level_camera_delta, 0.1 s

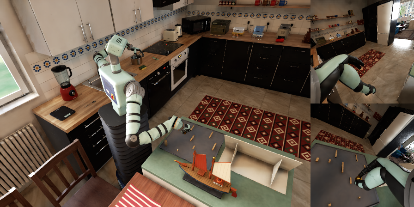R 145 963 961, -7 98 19, 95 0 32, 3, tips 13 28 104, 13 50 105, 6 38 53. L -205 685 1769, 32 82 -47, -83 0 -56, 62, tips 13 -2 105, 20 -77 106, 5 -77 106. Base. Camera 1164, -4 58 81, 100 7 0

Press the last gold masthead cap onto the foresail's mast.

R505474455500515500497t502511497i502489496m500500500 L500500500500500500501t500500500i500500500m500500500 B500500500
